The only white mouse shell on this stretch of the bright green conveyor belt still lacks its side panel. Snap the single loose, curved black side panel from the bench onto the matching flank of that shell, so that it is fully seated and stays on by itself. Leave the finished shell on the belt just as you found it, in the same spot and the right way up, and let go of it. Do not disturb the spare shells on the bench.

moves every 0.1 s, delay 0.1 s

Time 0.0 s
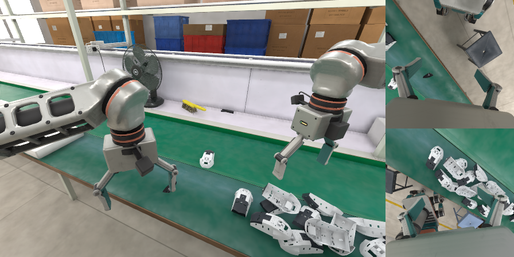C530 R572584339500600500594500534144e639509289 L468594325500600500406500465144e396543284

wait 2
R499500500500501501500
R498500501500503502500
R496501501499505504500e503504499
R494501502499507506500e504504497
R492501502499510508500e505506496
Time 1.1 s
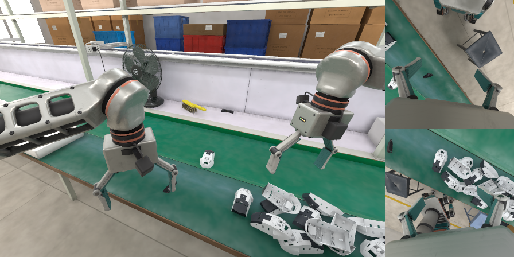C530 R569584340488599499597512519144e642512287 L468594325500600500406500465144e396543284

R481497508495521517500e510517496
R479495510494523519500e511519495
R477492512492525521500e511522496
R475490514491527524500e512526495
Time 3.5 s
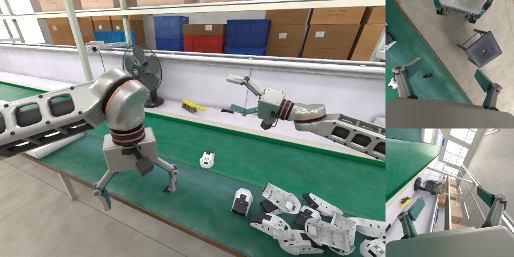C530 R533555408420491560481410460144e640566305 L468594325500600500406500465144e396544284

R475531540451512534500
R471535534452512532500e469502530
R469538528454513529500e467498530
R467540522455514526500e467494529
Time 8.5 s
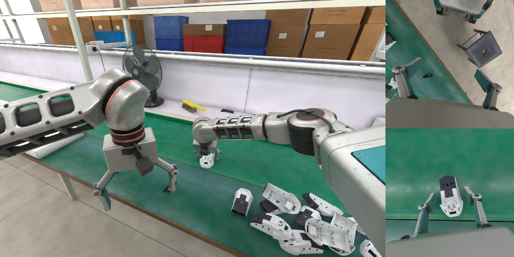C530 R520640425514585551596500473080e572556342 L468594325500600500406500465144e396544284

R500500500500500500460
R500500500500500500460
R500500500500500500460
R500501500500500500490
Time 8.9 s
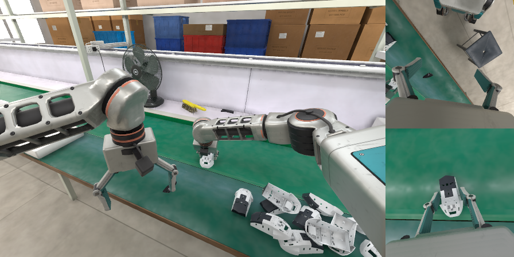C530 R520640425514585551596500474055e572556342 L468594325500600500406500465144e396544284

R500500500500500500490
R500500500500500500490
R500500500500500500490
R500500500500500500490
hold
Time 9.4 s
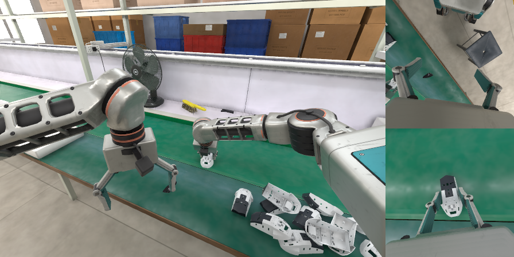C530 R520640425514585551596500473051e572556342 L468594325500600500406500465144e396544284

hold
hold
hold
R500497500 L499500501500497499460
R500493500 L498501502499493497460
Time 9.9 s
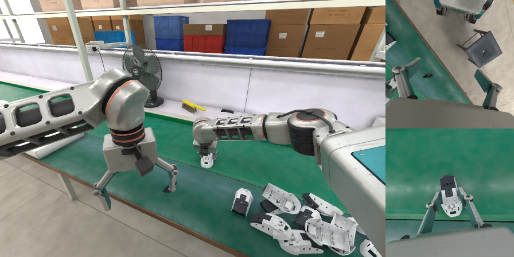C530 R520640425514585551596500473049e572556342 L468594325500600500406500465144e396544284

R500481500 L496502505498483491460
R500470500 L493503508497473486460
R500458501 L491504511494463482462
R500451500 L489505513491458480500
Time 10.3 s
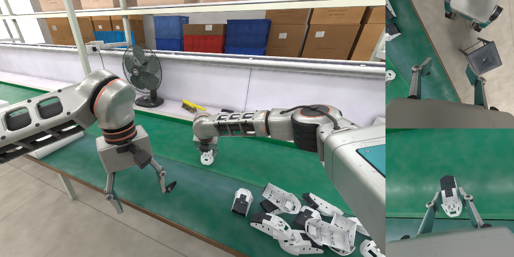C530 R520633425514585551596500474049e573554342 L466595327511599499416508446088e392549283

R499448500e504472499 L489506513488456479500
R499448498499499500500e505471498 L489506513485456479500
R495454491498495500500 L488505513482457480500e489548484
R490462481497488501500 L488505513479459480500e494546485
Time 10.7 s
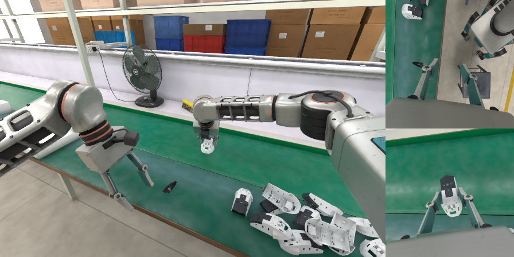C530 R519618425513585551597500474049e576545341 L463596331533594497451514414066e385564278

R481476466495478502500 L489505514477460480500e498544486
R473487453494469503500 L489505514474462480500
R467495442494462505500 L489504513472463480500
R464499437495459506500 L489504513470465481500
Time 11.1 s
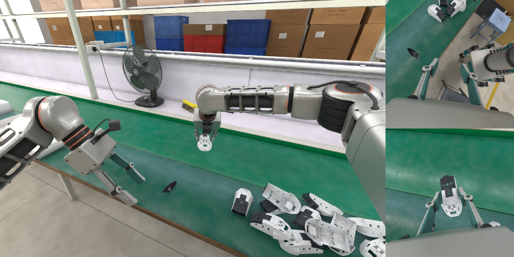C530 R514608416501587549600501495049e584540340 L459598335556583494498495400066e384579273

R464500436497458507500 L489504513467467481500
R463500435499457508500 L488504513465469481500e511528492
R463500435502457509500 L488504513463472481500e513525495
R463501435504458510500 L489504513461474481500e514522496
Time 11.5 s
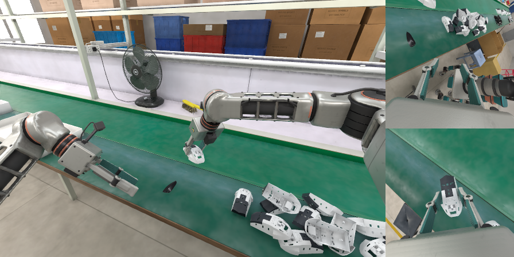C530 R500608392470587538588509547049e597543337 L455599341578562493533450420066e385589269

R463501434507459512500 L489504514459476481500e514517499
R463501434509459513500 L488504513459479482500e514513500
R463500434512460514500 L489504512460483483500
R464499435513461515500 L490503511463486484500
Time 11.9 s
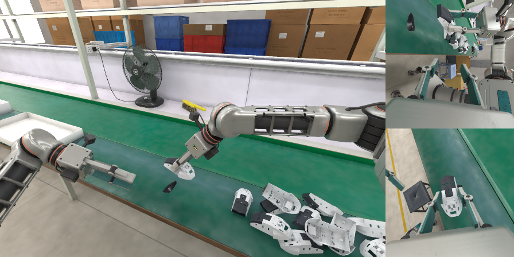C530 R488608370444579525554512583049e605550334 L451601345591540492534413464066e390595269

R466499440514465515500 L493503509472490488500
R471499447513470515500 L495501506482494493500
R479499462510479512500e504516497 L498500503492498497500
R487500476506487508500 L499500501497499499500
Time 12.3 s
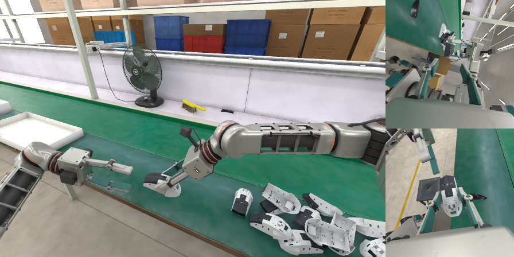C530 R477608350425566510517503599049e609559332 L448601348597524492524403497066e393597270

R494500489
R497501495
hold
hold
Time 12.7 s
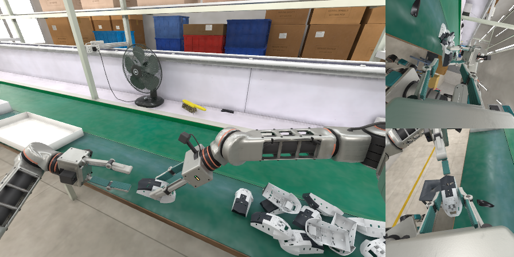C530 R475607346422562507509500600049e609561331 L448601348597523492523403498066e394597270

hold
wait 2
L504500499
L508502499500499500500
L517504498500498500500
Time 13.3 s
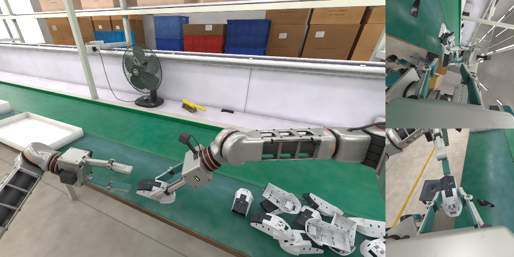C530 R474607346422562507509500600049e609561331 L449601348597524492523403498066e394597270

L523506497499498500500
L529507496
L532507497
L537509498
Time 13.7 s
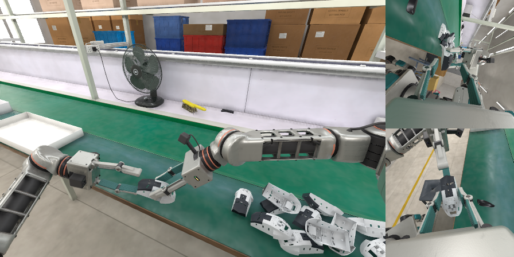C530 R474607346422562507509500600049e609561331 L455603347597524494524403499066e397602268

L539509498e525516497
L539510497
L534507498
R500500500 L524506498
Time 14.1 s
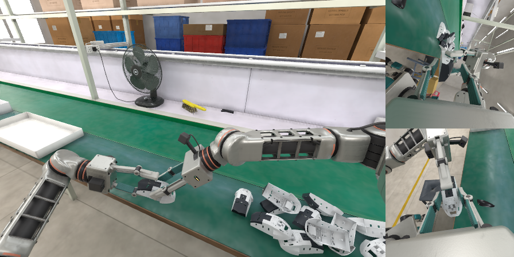C530 R474607346422562507509500600049e609561331 L469606346597524494524403499066e404607267

L515504499
L506503500500499500500
L503501500
hold
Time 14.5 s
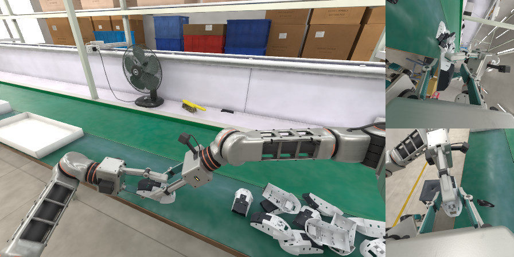C530 R474608346422562507509500600049e609561331 L474608346597523494523403500066e408609267

L500499500500500500460
L500500500500500500460
L500500500500500500460
L500500500500500500460
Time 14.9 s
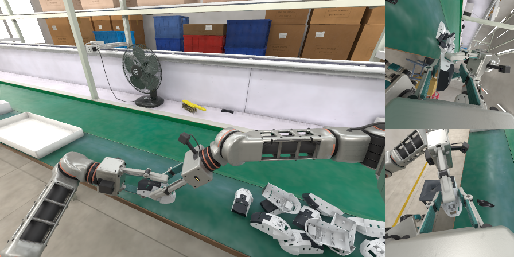C530 R474607346422562507509500600049e609561331 L475608346597523494523403500050e408609267

L500500500500500500463
hold
hold
hold
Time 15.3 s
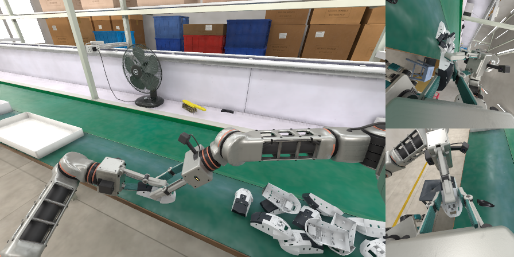C530 R474608346422562507509500600050e609561331 L475608346597523494523403500015e408609267

hold
hold
R500500500500500500535
hold
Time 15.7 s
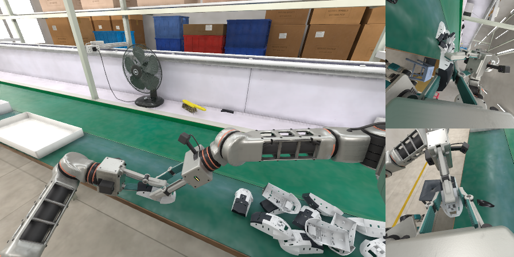C530 R474608346422562507509500600052e609561331 L475608346597523494523403500015e408609267

hold
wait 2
R500500500
R502499500
R504497499
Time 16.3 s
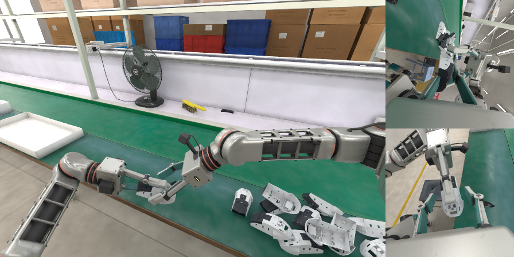C530 R474608346422562507509500600086e609561331 L475608346597523494523403500015e408609267

R512490499
R522482498
R531475498
R535473497
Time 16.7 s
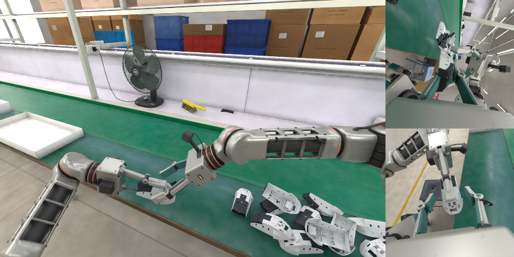C530 R478605345422562507509500600086e613559330 L475608346597523494523403500015e408609267

R528476500499500498500 L500500500501500500500
R517483506498501495500 L500500500503501500500
R503487518495503487500 L500500500508502498500
R491489534491506477500 L500500500516504496500
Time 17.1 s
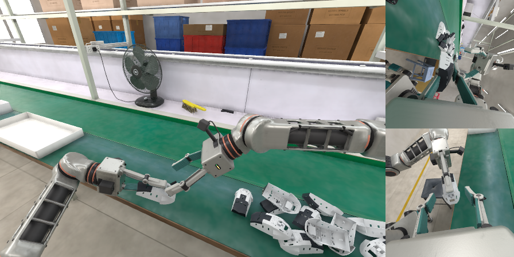C530 R488597346423563507510501600086e621555325 L474608346597523494523403498015e408609267

R483489546489509468500 L499500500523505495500
R479490553489511463500e404443536 L499500500529506494500
R479494553490512462500e395445527 L499500500531506493500
R481505550492513464500e395456516 L500499500530505493500
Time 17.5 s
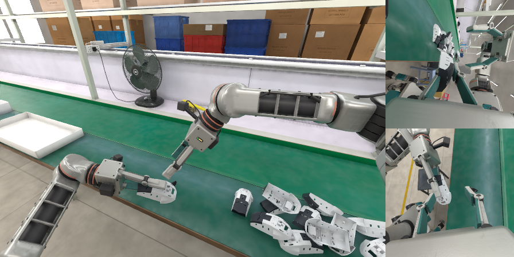C530 R484594359446584504519508598086e601542335 L475608346598520494518405475015e407610266

R483517546494513467500 L500499500528505494500
R485531542496512470500 L500499500529504494500
R487544536498510475500 L500499500532504493500
R490559527500507481500 L500500500536504492500e503504498
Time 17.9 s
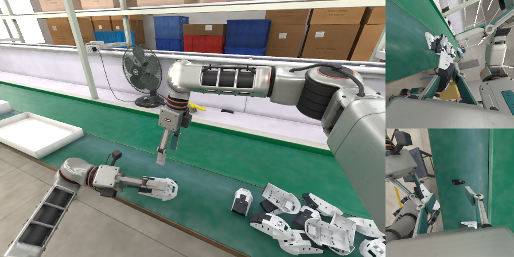C530 R479596373478598500534507594086e566531340 L475608346599515494509416446015e407610266

R494570516501504488500 L500500501537504492500
R498573507 L501499500537503492500
R500569502e491535501 L500499500533502493500
R501557501 L500500500527501494500
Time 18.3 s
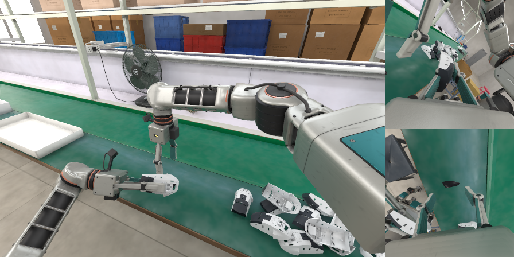C530 R475618382500600498542501591086e546542339 L475607346600507494499449414015e408611266

R500539500 L500500500518501496500
R500522500 L500500500510501498500
R500510500
hold
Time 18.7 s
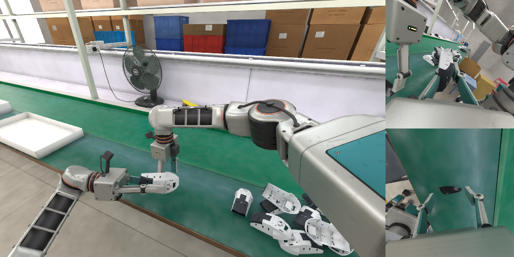C530 R475634382501600499542500591086e545550339 L475607346600503494495473404015e408611265

hold
hold
hold
R500502500
R500506501
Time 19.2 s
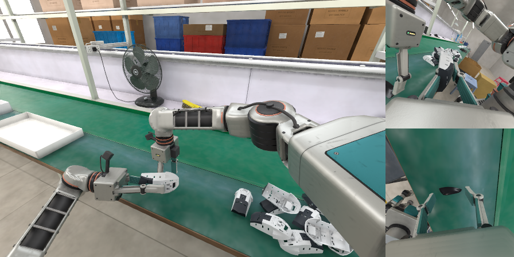C530 R475635382500600500542500591086e545551339 L474607346600503494495474404015e408611266

R500512501
R500517502
R500518502
R501516502
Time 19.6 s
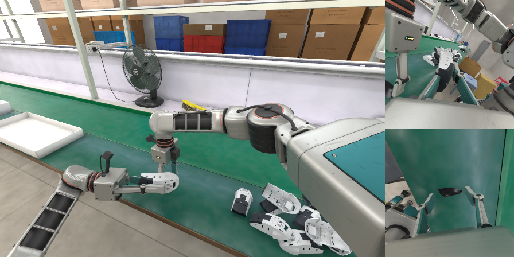C530 R475638382500600500542500591086e545553339 L474607346600503494495474404015e408611266

R501514500
R501511501
R500509500
hold
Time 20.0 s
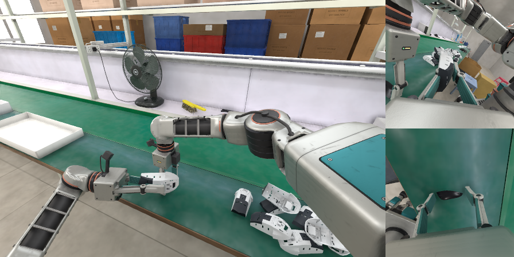C530 R476643383500600500542500591086e544556339 L474607346600503494495474404015e408611266

hold
R500502500
hold
R500502500500500500490
R500502500500500500490
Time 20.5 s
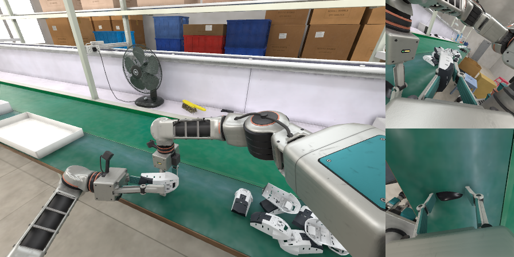C530 R476644383500600500542500591086e544557339 L474607346600503494495474404015e408611266

R500502500500500500490
R500502500500500500490
R500503500499500500496
hold
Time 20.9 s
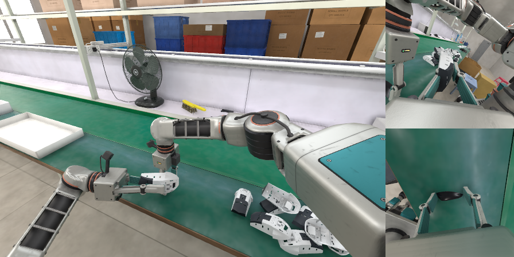C530 R476644383500600500542500591077e544557339 L474607346600503494495474404015e408611266

hold
hold
hold
R500503500500500500496
R500503499500500500509
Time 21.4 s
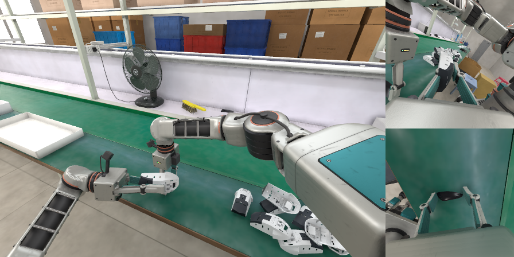C530 R476644383500600500542500591074e543557339 L474607346600503494495474404015e408611266

R500503499500500500490
hold
hold
R500502500500500500510
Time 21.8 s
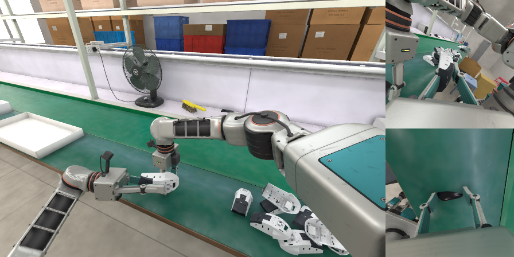C530 R476644383500600500542500591074e544556339 L474607346600503494495474404014e408611266

R500500500
R500496500
R500489500500500500494
R500476500500500500490 L500499500501500500500
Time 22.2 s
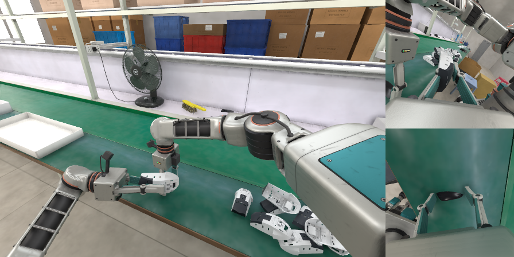C530 R476644383500600500542500591084e544556339 L474607346600503494495474404014e408611265

R500465500
R500452500e505470501
R500459500e503474500
R500474500e501483500
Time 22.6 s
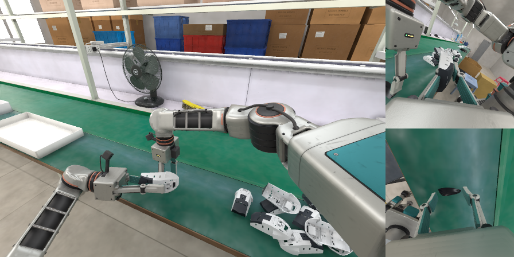C530 R476633383500600500542500591074e546550339 L474607346600503494495474403014e408611266

hold
R500500500499500500500
hold
hold
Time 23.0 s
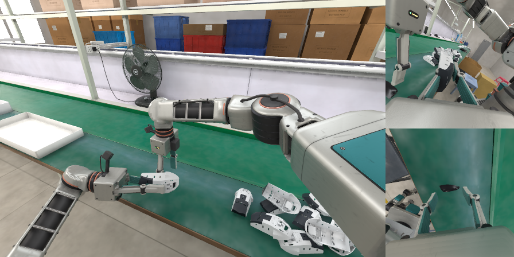C530 R476627383500600500542500591074e546546339 L475607346600503494495474404014e408611265

hold
hold
R500501500500500500512 L500500500
R500503500
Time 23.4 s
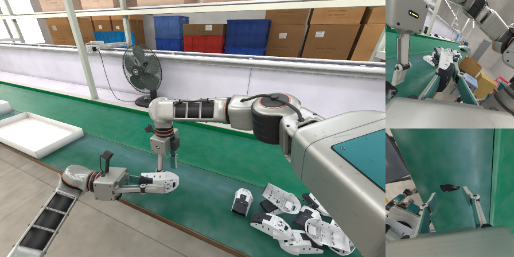C530 R476627383500600500542500591074e546546339 L475607346600503494495474403014e408611265

R500510500
R501518500
R501525499
R501528499
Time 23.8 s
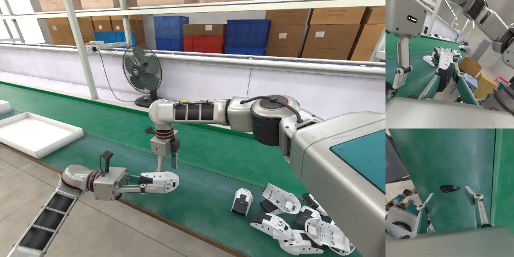C530 R476629383500600500542500591086e546548339 L475607346600503494495474403014e408611266

R501527500
R501524500500501500500
R501519500
R500514500
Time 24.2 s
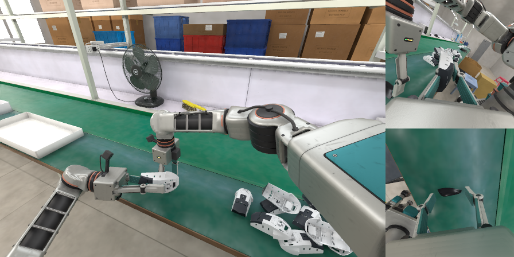C530 R476638383500600499542500591086e545553339 L475607346600503494495474403014e408611265

R500512500
R500510500
R500507500
R500505500
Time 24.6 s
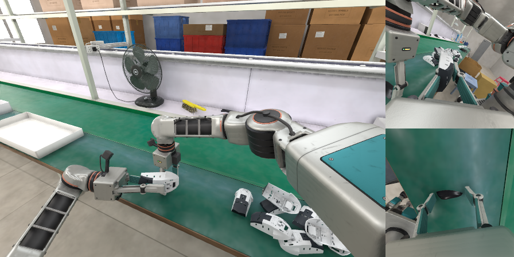C530 R476643383500600499543500590086e545556339 L475607346600503494495474403014e408611266

R500502500
hold
R500501500500500500488
hold
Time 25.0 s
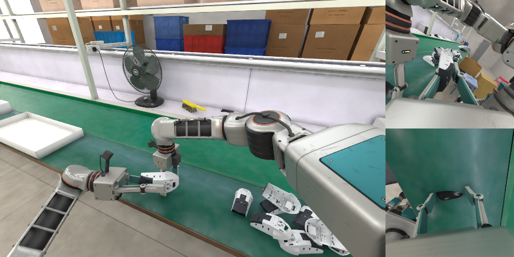C530 R476644383500600500543500590086e545557339 L474607346600503494495474403014e408611266

hold
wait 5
R500501499
R500499499
R500495499
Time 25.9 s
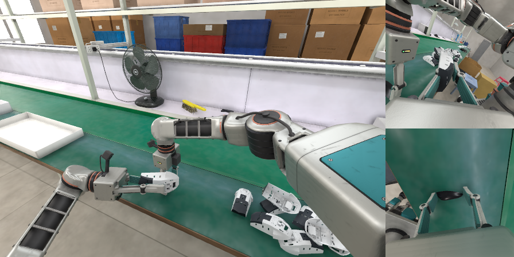C530 R476643383500600500543500590075e545556339 L475607346600503494495474403014e408611266

R500489500
R500476501
R500465500e505476501
R500451500
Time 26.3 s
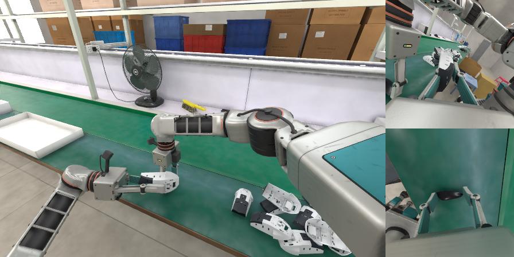C530 R476639382500600500543500590075e545555339 L475607346600503494495474403014e408611265

R500442500
R501436500500499500500
R500434499500497500500
R499433495500491500500
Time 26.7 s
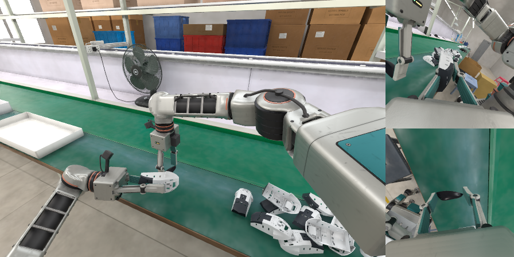C530 R476619382500600500542500591075e548543339 L475607346600503494495474403014e408611265

R498433490500483500500e502465495
R496436483499471500500e502468494
R496442478500462499500
R495457475500456499500
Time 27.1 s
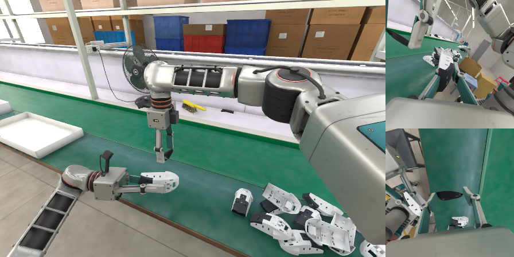C530 R475597379499600500521500598075e549532338 L474607346600503494495474403014e408611266

R495472473500453499500
R495487473500452500500
R495495473500452500500
R495499473500453500500
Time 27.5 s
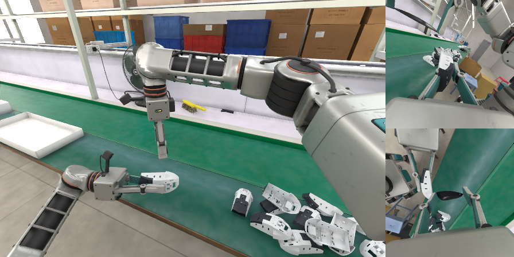C530 R474587371499600501473499596075e551528337 L475607346600503494495474403014e408611266

R494500473500453500500
R494500473500453500500
R494500474500452500500
R495500474501452500500
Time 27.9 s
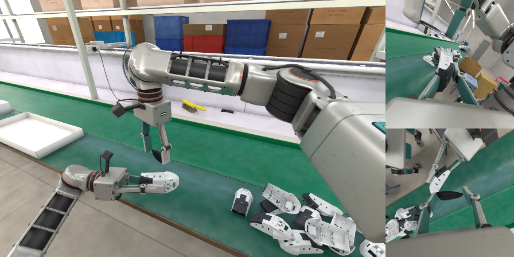C530 R471587361499600501422499562075e553532339 L475607346600503494495474403014e408611266

R494501474501453500500
R495502476501458500500
R496505479500465499500
R497509486500476499500
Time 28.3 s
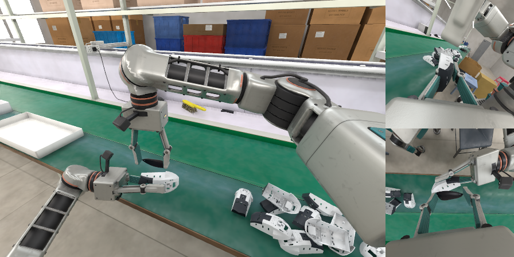C530 R470587352498600501401498513075e553538340 L474607346600503494495474403014e408611266

R498513492499486500500
R499513497
R500510499
R500505500500500500500
